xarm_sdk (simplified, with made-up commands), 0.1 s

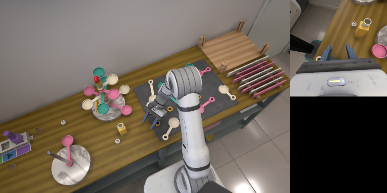R 428 53 122, -28 62 -74, 91 42 1, 48. Base. Camera 33 199 1193, 46 -17 -87, -42 -91 -5
arm.set_servo_cartesian([427.7, 53.3, 122.4, 179.2, -42.6, 115.3])
arm.set_gripper_position(372)
base.move(0.0, 0.0, 0.0)

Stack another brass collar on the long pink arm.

arm.set_servo_cartesian([438.4, 6.1, 97.0, 179.6, -44.2, 111.0])
